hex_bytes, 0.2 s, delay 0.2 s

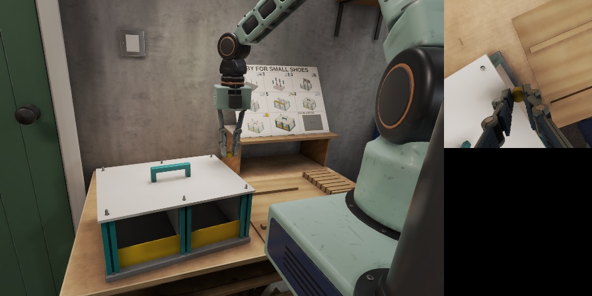R 33 256 730, 1 100 0, 98 -1 17, 19. Base. Camera 453, 1 33 94, 100 -4 0

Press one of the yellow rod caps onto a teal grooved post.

8175B87C0800800800FFF800800800
